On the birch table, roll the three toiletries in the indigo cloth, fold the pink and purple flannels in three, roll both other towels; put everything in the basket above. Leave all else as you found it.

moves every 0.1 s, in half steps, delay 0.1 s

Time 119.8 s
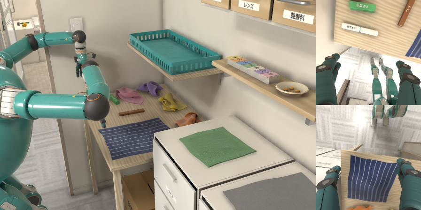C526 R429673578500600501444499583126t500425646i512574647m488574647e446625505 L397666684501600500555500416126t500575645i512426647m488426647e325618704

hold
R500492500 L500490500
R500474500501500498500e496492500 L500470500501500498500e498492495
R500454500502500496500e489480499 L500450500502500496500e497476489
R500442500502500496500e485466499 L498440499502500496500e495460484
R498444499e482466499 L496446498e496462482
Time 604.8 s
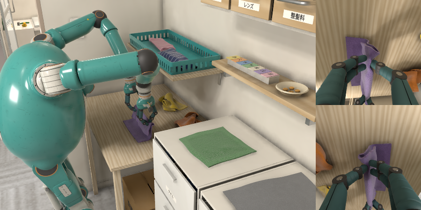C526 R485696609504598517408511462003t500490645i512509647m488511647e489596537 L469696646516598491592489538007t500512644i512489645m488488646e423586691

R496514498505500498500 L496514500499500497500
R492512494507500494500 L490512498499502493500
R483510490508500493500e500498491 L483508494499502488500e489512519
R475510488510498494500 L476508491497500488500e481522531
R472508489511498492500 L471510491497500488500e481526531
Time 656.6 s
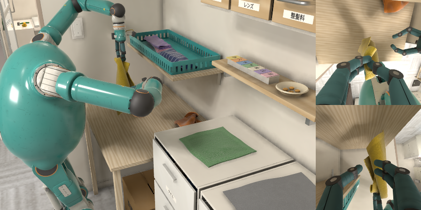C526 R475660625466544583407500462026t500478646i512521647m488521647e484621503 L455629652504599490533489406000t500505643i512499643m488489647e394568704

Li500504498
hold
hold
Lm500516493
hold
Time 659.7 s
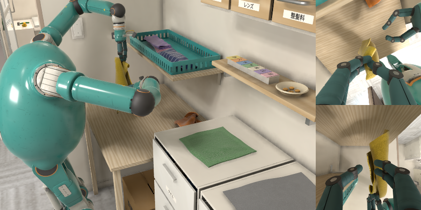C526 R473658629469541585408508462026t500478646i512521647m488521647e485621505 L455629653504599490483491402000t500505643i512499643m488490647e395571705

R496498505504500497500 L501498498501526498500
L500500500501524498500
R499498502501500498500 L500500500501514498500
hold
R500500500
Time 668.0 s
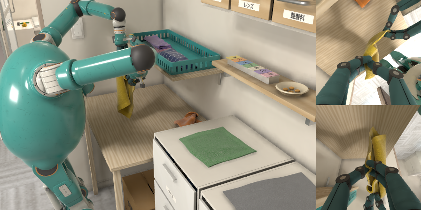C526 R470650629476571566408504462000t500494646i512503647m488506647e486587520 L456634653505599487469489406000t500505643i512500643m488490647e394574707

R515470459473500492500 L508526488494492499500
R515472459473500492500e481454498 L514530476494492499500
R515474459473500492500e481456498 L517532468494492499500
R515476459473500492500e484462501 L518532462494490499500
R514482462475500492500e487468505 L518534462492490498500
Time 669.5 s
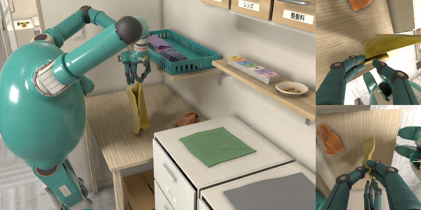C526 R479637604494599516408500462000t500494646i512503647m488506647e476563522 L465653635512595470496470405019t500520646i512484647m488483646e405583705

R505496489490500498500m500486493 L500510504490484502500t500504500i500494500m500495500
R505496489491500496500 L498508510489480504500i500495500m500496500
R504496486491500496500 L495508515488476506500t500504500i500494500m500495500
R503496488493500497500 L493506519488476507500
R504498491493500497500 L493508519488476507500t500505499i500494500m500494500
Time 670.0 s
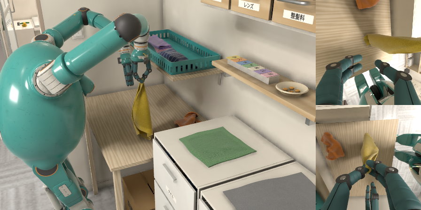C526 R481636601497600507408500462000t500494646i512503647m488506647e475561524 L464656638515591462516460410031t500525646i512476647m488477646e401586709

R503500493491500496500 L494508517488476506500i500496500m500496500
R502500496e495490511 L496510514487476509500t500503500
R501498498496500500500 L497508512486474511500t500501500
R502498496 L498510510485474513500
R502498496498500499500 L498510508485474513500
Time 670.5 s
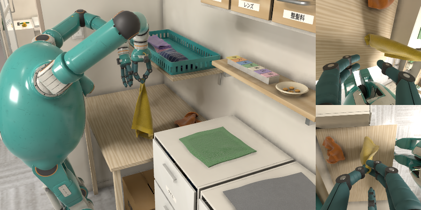C526 R481636600499600502408500462000t500494646i512503647m488506647e475560526 L463658642516587454541452422039t500529645i512473647m488473646e395589712

R502500496 L498512508485474513500t500496499i500503499m500503499e486506507
R501500498496500498500 L498512508485472513500t500500501i500501500m500499500e486506507
R501500498 L498512508485472513500t500495499i500504499m500503499e486508507
R501502498498500499500 L497514507482474514500t500500501i500500501m500500501e487512509
R501498498498500499500 L499512506483474512500
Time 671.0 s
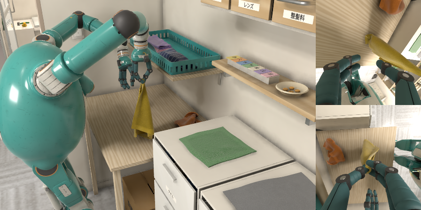C526 R482636599500600500408500462000t500494646i512503647m488506647e474559526 L462661644519582446564448444034t500525645i512475646m488474646e391591714

R501500498496500498500 L499514506485474513500m500498501
R500496500 L498510504485474513500m500501500
R500500500498500499500 L498512504484472515500i500501500
R500500500498500499500 L498512504485474513500
R500500500498500499500 L499512502485474513500t500498499
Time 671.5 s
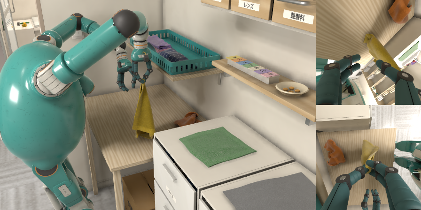C526 R482636599501600498408500462000t500494646i512503647m488506647e474559527 L462665645523576439582451471035t500527646i512474647m488474647e388595716

R500500500498500499500 L500514500483474516500t500499500i500501500m500501500
L501514498482476518500t500498499
L504514497482478518500t500499500i500501500m500501500
L503514495482478520500
L503516493482478520500t500497499i500504499m500502499
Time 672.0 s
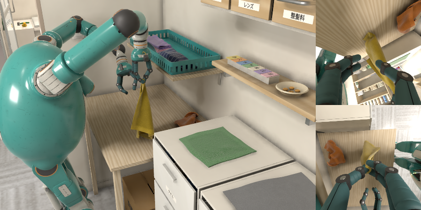C526 R482636599502600497408500462000t500494646i512503647m488506647e474559528 L463668644525570434593462496033t500525645i512475647m488475646e387598717

L505516494482478520500t500499500i500502500m500502500
L503514493482478520500t500496499i500504499m500503499
L502514492482478520500t500500501i500501500m500501501
L503512493482478518500t500497499i500503499m500502500
L503510495482478518500t500501500i500499500m500499500
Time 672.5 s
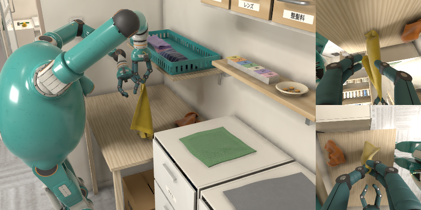C526 R482636599502600497408500462000t500494646i512503647m488506647e474559528 L464672642527563427596483521028t500522645i512478646m488477646e388603717

L502506496482478520500t500501500m500501500
L501506498484478519500i500499501
L501502498490488511500
L498500499496496503500
hold
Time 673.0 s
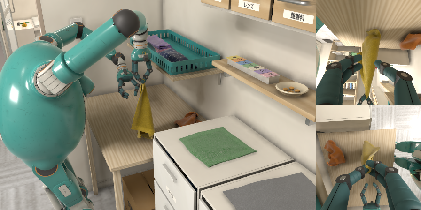C526 R482636599501600497408500462000t500494646i512503647m488506647e474559528 L464673641531557424593500538028t500523645i512478647m488478646e387606718

L500500500
hold
hold
hold
hold
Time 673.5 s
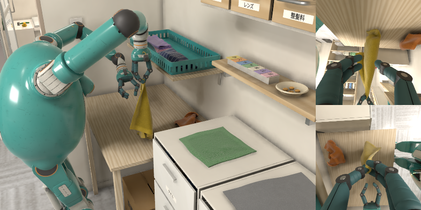C526 R482636599501600497408500462000t500494646i512503647m488506647e474559528 L464673641531557424592500538028t500523645i512478647m488478646e387606718

R500466500500512500500
R500438500500524500500
R498454499501534498500e479474497
R498486499501544498500e484480506
R500500500500550500500e490488506
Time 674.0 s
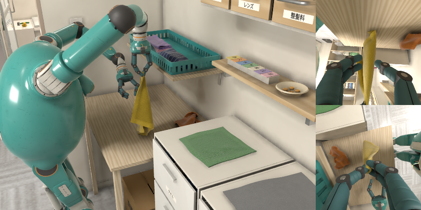C526 R481627598502600497401501487000t500494646i512503647m488506647e470554527 L464673641531557424592500538028t500523645i512478647m488478646e387606718

R502502501500554500500
R500500500499556497500
R500500500499558497500e487484509
R500500500502562496500
R500498500502562496500
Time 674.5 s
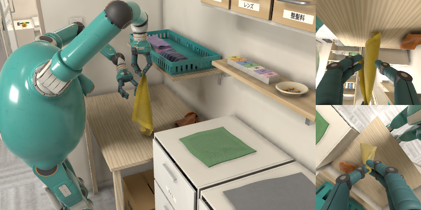C526 R482628598501600497409502541000t500494646i512503647m488506647e467551529 L464673641531557424593500538028t500523645i512478647m488478646e387606718

R500500500501562498500e486484507
R500500500501562498500
R500500500501562498500e484484510
R500498500501560498500
R500498500499558497500e498498504
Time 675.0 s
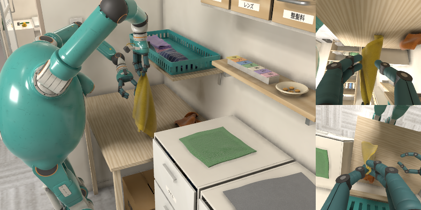C526 R482627598501600497447503585000t500494646i512503647m488506647e463547531 L464673641531557424592500538028t500523645i512478647m488478646e387606718

R500504500499556497500
R502500501501552498500
R500496500501544498500e502502492
R498500499500526500500
R500500500500510500500
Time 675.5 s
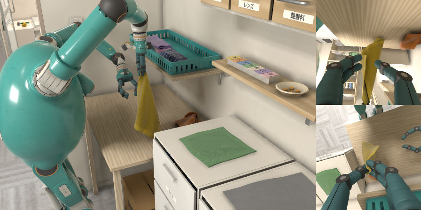C526 R482627598501600497487503599000t500494646i512503647m488506647e464548530 L464673641531557424592500538028t500523645i512478647m488478646e387606718

hold
R500500500
hold
L500500500
hold
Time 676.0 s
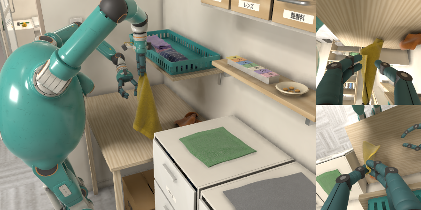C526 R482628598501600497488504599000t500494646i512503647m488506647e464548531 L464673641531557424593500538028t500523645i512478647m488478646e387606718

hold
hold
hold
hold
hold
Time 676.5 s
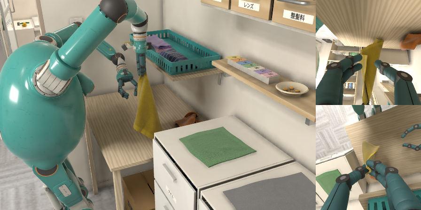C526 R482628598501600497487504599000t500494646i512503647m488506647e464548531 L464673641531557424592500538028t500523645i512478647m488478646e387606718

hold
hold
hold
L507502481492506498500i500501499
L514506460485512495500
L521514437481516493500
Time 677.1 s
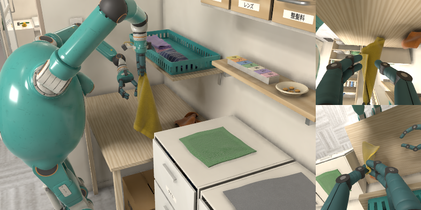C526 R482628598501600497487504599000t500494646i512503647m488506647e464548531 L465674637528552420594500534028t500523645i512479646m488478646e390611717

L526516422481516493500
L525516419480514495500t500497499i500503499m500503499
L523516429482512496500t500499500i500500501m500501500e549556468
L516516443488508497500t500495499i500503499m500504499
L512514452t500490497i500507498m500507498
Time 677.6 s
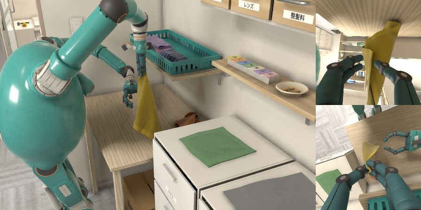C526 R482628598501600496487504599000t500494646i512503647m488506647e464548530 L471678617519537409598501521024t500521645i512480646m488480646e403627709

L510514460t500501501i500499501m500499501
L506516465i500497501m500497501
L503514475
L503508484
L502504492
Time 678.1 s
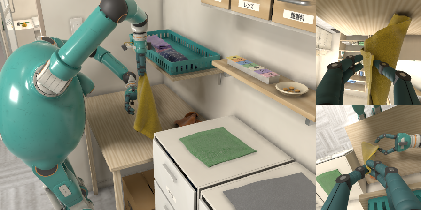C526 R482628598501600497487504599000t500494646i512503647m488506647e464548530 L473681608520537409598500521025t500522646i512479646m488479646e408631705

hold
hold
hold
hold
hold
hold
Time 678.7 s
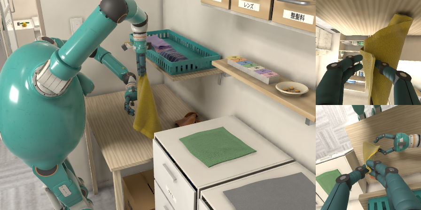C526 R482628598501600497487504599000t500494646i512503647m488506647e464548530 L473681608520537409598500521026t500522646i512479646m488479646e408631705

hold
hold
hold
hold
hold
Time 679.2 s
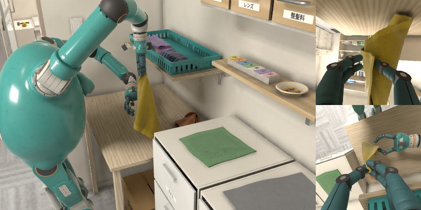C526 R482628598501600497487504599000t500494646i512503647m488506647e464548530 L473681608520537409598500521026t500522646i512479646m488479646e408631705

hold
L502500501t500497499i500501500m500501500
Lt500493498i500505499m500505499
Lt500499500i500501500m500501500
L502498501t500496499i500504499m500504499
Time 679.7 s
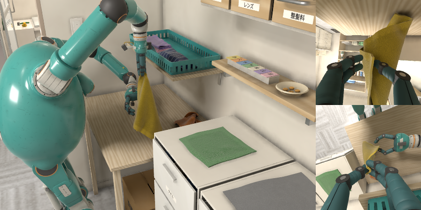C526 R482628598501600497487504599000t500494646i512503647m488506647e464548530 L473681608520537409598500521020t500518645i512481646m488481646e408631705

L504498502t500499501i500502501m500502501
L504500502503500499500t500497501i500504501m500504501
L504500500t500497501i500504501
L506500501500500500500t500496500i500505500m500505500
L506500501t500499499i500502499m500502499
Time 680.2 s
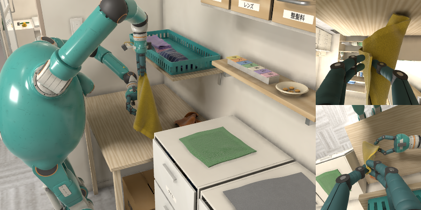C526 R482628598501600497487504599000t500494646i512503647m488506647e464548530 L475681609520538410598500521012t500515646i512486647m488485647e409630704

L504500500t500495498i500505498m500505498
L504500500t500497500i500504500m500504500
L504500502t500497501
Lt500498501i500503501m500503501
Lt500496500i500505500m500505500
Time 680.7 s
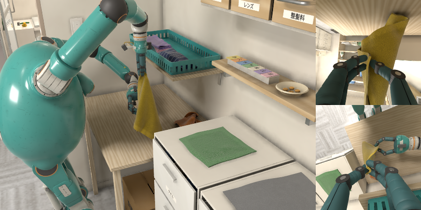C526 R482628598501600497487504599000t500494646i512503647m488506647e464548530 L476681609520538410598500521004t500511645i512490647m488490647e409630704

Lt500495500i500505500m500505500
Lt500495500i500506500m500506500
Lt500494499i500507499m500506499
Lt500499499i500508499m500508499
Lt500492497i500507497m500507497
Lt500485493i500512494m500511494
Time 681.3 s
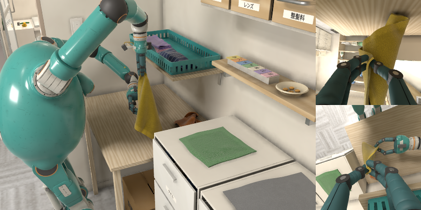C526 R482628598501600497487504599000t500494646i512503647m488506647e464548530 L476681609520538410598500521000t500511647i512494649m488494648e409630704

Lt500479490i500515492m500515492
Li500516492
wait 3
R498502499504512506500 L493496510510498502500
R495504497507522512500 L483492521517496506500
R492506494511526514500 L475486535521496508500
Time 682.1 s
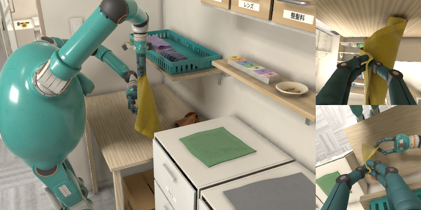C526 R481628598496600499496501600000t500494646i512503647m488506647e465549529 L474680611520544413597500523000t500509646i512493648m488495647e409624706

R488510492511528514500 L465484545521498508500
R486510493508528515500 L463480551522498506500
R485512495508528515500e515522467 L462480548522498506500
R487512494508528515500 L466478544521498508500
R489514495511526514500 L470478539521496508500
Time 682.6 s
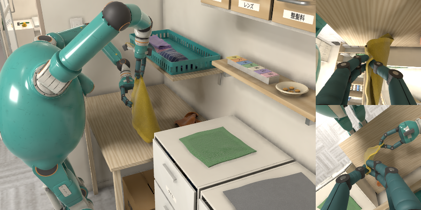C526 R477631597485598510520493598000t500494646i512503647m488506647e468552522 L465676623520560423597501526000t500509646i512493648m488495647e404607710

R487516498511526514500 L472478535521496508500
R485516499508526515500 L472478535521498508500
R487518500508528515500 L472476535521498508500
R487520500508528515500e512526466 L473476534522498506500
R485520499509526513500 L473476529522498506500
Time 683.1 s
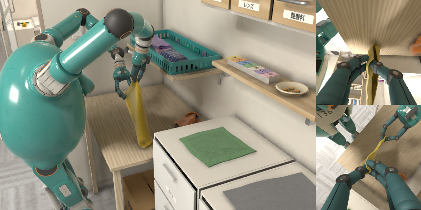C526 R473636597475594525548490587000t500494646i512503647m488506647e471558513 L456670635518577438595502530000t500509646i512493648m488495647e397583709

R484520501511526514500 L475474530523498508500
R482518505511528514500 L475470530521496508500
R482522505508528515500 L474472527521496508500
R481524507508526515500e508526477 L476472526521498508500e479454483
R483524508509526513500e508528477 L476472526521498508500e476468491
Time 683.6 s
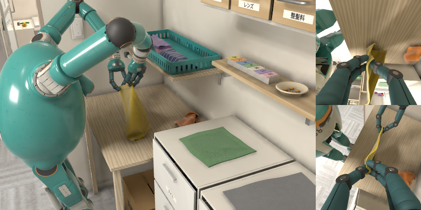C526 R468641598471587540570491571000t500494646i512503647m488506647e472564506 L449662643514588456594502533000t500509646i512493648m488495647e391567705

R480526510509526513500e505518485 L475470526522498506500e471476495
R476528513509528513500 L475466526522498506500e470480499
R474532517509528513500 L475464526523496508500e471482500
R474530517511526514500e510520498 L475466524523496508500e476488500
R481520513511526514500e507518490 L481470517522496506500e484490497
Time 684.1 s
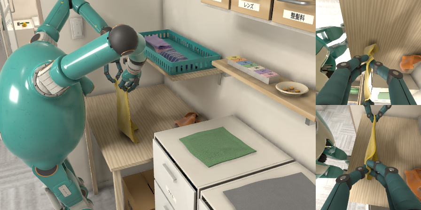C526 R462649603472578555587495550000t500494646i512503647m488506647e474568504 L442653651510596475593500537000t500509646i512493648m488495647e383562704

R486516507508526515500 L487484509519498507500
R492510503505516509500 L494492504511498505500
L499496502504500502500
L499500502
hold
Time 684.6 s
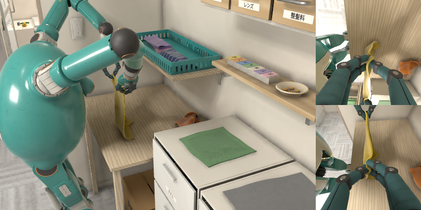C526 R460651604474574562592500539000t500494646i512503647m488506647e474569503 L440651653507599484593500538000t500509646i512493648m488495647e383560703

hold
hold
hold
hold
hold
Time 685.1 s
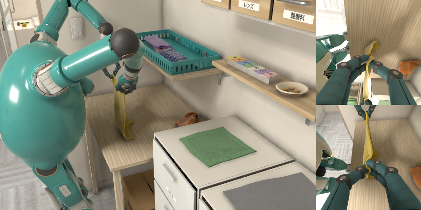C526 R460651604474574562592500539000t500494646i512503647m488506647e474569503 L440651653507599484593500538000t500509646i512493648m488495647e383560703

hold
hold
hold
hold
hold
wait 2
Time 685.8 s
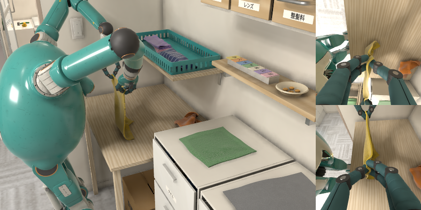C526 R460651604474574562592500539000t500494646i512503647m488506647e474569503 L440651653507599484593500538000t500509646i512493648m488495647e383560703

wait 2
R501492494498500504500 L501494494499500502500
R502484487497502505500 L502484487497500505500
R501476479497502505500 L501476479497500505500
R499470473497500505500 L499470473497500505500
R497468474497500505500 L496468476497500505500
